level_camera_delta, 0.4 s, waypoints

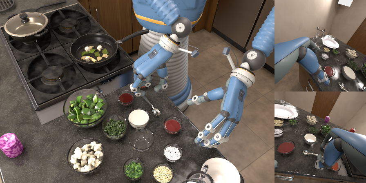R 54 841 719, 1 99 -13, -93 -4 -36, 24, tips 30 40 176, 31 110 178, 11 70 119, -18 64 106. L 231 802 544, -72 69 -4, -5 0 100, 154, tips 26 17 196, 37 -167 198, 7 -168 200, -22 -169 194. Camera 907, 0 76 65, 100 0 0

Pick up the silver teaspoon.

R506504494498501500501t500500500i500500500m500500501r500500500 L499500500500500500500
